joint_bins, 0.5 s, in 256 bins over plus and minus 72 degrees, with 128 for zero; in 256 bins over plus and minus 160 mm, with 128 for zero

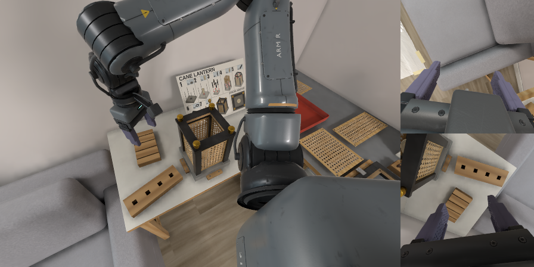R joints -3 134 16 126 -67 41 161, 357 -365 342, 0 0 -100, 33 95 0, 70. L joints 39 -11 -6 83 -13 -108 23, 638 95 165, 25 -7 -96, 0 -100 7, 94. Torso joints 450. Base. Head -86 52. Camera 165 -75 717, 4 -62 -79, -100 -7 0

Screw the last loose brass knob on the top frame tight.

done
